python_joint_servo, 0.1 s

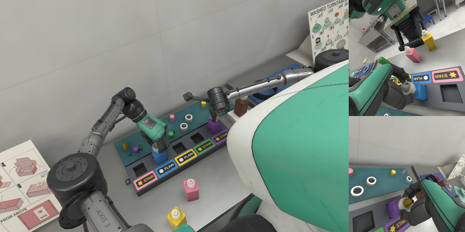R joints 84 45 -96 113 45 -98 118, 480 -183 125, 1 1 -100, 66 -75 0, 28, tips 15 25 124, 24 67 125, 6 68 125, -10 42 56, -22 42 51. L joints 89 22 -99 60 125 -94 -117, 482 86 126, 0 -2 -100, 89 45 -1, 27, tips 15 -25 124, 24 -67 125, 6 -67 125, -10 -43 56, -22 -42 51. Torso joints 285. Base. Camera 45 194 776, 61 -27 -74, -50 -86 -10
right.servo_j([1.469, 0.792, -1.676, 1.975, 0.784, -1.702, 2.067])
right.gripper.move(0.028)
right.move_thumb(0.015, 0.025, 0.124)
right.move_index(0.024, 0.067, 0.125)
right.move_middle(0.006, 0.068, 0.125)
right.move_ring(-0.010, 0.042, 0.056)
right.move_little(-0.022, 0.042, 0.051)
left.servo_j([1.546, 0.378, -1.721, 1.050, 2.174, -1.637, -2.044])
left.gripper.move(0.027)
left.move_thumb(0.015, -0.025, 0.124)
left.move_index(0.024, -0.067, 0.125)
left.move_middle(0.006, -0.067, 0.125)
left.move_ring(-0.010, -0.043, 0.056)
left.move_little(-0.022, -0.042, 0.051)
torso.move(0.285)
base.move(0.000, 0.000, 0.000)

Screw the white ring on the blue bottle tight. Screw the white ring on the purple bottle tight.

right.servo_j([1.450, 0.696, -1.640, 1.866, 0.873, -1.852, 2.264])
right.gripper.move(0.013)
right.move_thumb(0.017, 0.040, 0.120)
right.move_index(0.023, 0.059, 0.123)
right.move_middle(0.006, 0.060, 0.122)
right.move_little(-0.021, 0.041, 0.051)
left.servo_j([1.565, 0.272, -1.771, 0.952, 2.129, -1.762, -2.263])
left.gripper.move(0.012)
left.move_thumb(0.015, -0.041, 0.120)
left.move_index(0.023, -0.060, 0.124)
left.move_middle(0.006, -0.059, 0.122)
left.move_little(-0.021, -0.041, 0.051)
